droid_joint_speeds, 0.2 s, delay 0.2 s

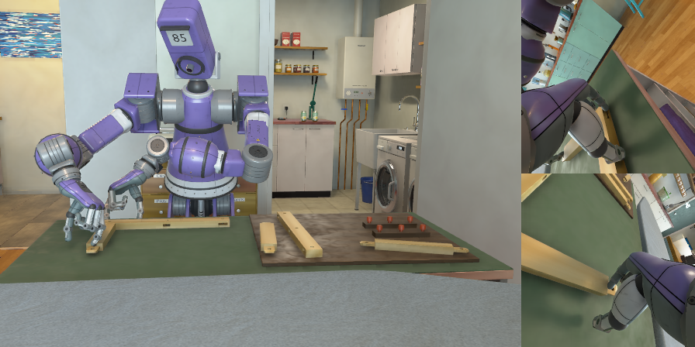R joints 79 37 -37 70 73 -73 -65, 632 -248 890, 25 -15 -96, 31 95 -7, 35, tips 15 10 124, 15 78 125, 6 43 74, -10 40 66. L joints 86 4 -83 104 32 -69 8, 412 -197 881, 40 6 -92, -14 99 1, 47, tips 15 -4 124, 17 -89 126, 7 -43 74, -10 -40 66. Torso joints 422. Base. Camera 1775 82 1243, -98 8 -17, 8 100 1

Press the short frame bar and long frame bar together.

[0.00, 0.00, 0.00, 0.00, 0.00, 0.00, 0.00, 0.61, 0.000, 0.000, 0.000, 0.003, 0.007, -0.001, 0.000, 0.000, 0.000, 0.000, 0.000, 0.000, 0.00, 0.00, 0.00, 0.00, 0.00, 0.00, 0.00, 0.50, 0.002, 0.005, -0.001, -0.008, -0.005, -0.005, 0.000, 0.000, 0.000, 0.000, 0.000, 0.000, 0.000, 0.000, 0.000, 0.00]
